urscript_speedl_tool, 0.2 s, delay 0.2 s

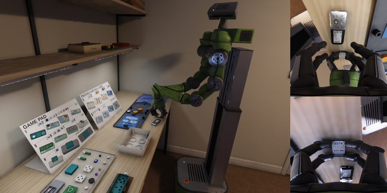R 155 731 1413, 0 100 1, 87 0 -50, 28, tips 18 -22 130, 18 22 129, -18 22 130, -18 -22 130. L 129 660 1323, 11 97 22, -87 -1 48, 61, tips 18 38 147, 18 -38 146, -18 -38 147, -18 38 146. Base. Camera 730, 1 35 94, 100 -3 0

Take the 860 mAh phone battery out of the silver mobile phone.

speedl(in_tool([0.000, 0.000, 0.000, 0.00, 0.00, 0.00]), a=5) # right
rq_move(187) # right
set_thumb([0.000, -0.012, -0.001]) # right
set_index([0.000, 0.010, 0.001]) # right
set_middle([0.000, 0.010, 0.001]) # right
set_ring([0.000, -0.011, 0.001]) # right
speedl(in_tool([0.008, 0.001, 0.037, 0.00, 0.00, 0.00]), a=5) # left
rq_move(207) # left
set_thumb([0.000, -0.047, 0.000]) # left
set_index([0.000, 0.038, 0.001]) # left
set_middle([0.000, 0.039, 0.000]) # left
set_ring([0.000, -0.039, 0.001]) # left
set_base([0.000, 0.000, 0.00])
